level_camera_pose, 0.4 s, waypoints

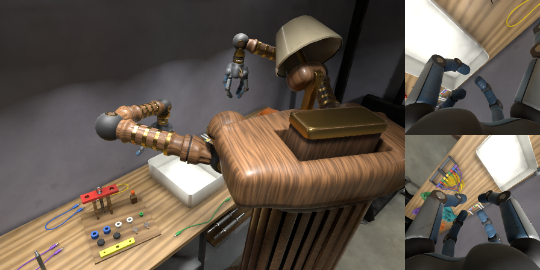R 210 623 1406, 0 100 0, -75 0 66, 44, tips 0 -32 178, 31 0 179, 0 31 178, -32 0 179. L -193 922 1285, -10 99 10, -75 -1 -66, 163, tips 0 148 155, 21 0 163, 0 -34 132, -21 0 163. Base. Camera 1170, 3 54 84, 100 -5 0
R552656602500600500425500566044t500500500i500500500m500500500r500500500 L452731571490599510425499434163t500500500i500500500m500500500r500500500 B500500500

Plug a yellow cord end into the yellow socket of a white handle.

L449732569490599508433499426163i487500501r513500501
